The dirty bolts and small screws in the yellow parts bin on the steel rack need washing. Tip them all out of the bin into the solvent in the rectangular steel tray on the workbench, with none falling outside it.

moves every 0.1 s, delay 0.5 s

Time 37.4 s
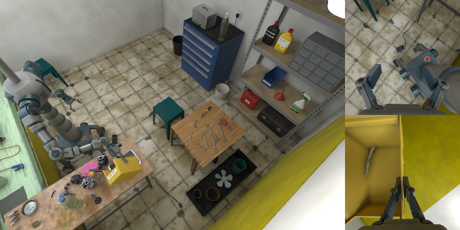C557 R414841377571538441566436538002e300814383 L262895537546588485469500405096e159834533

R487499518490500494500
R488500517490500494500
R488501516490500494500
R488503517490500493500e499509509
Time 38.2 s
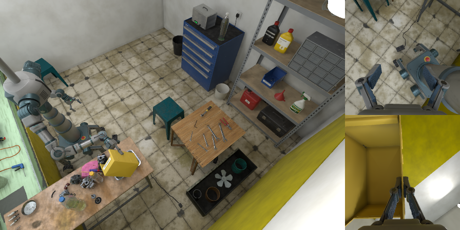C557 R404841393576504435554439558002e296824388 L262895537546588485469500405096e159834533

hold
hold
hold
hold
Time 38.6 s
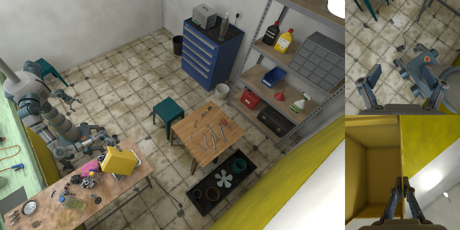C557 R400843399575491435549441565002e295827391 L262895537546588485469500405096e159834533

R499496500
hold
hold
hold
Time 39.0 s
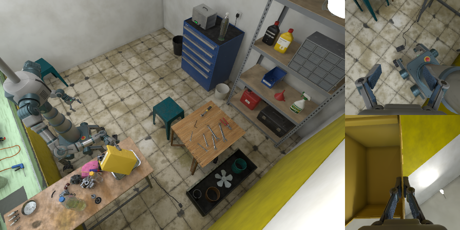C557 R399844400575487435548443567002e295828392 L262895537546588485469500405096e159834533

hold
hold
hold
R486494506496495499500
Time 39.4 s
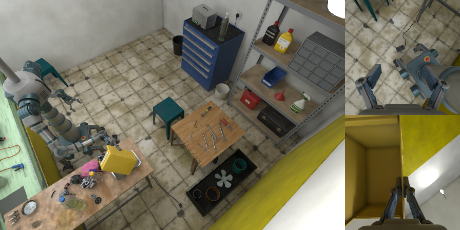C557 R399844400575487435548443567002e295828392 L262895537546588485469500405096e159834533

R474491512492490499500
R465489515490486499500
R461488516490485500500
R459489516490484501500e483471467
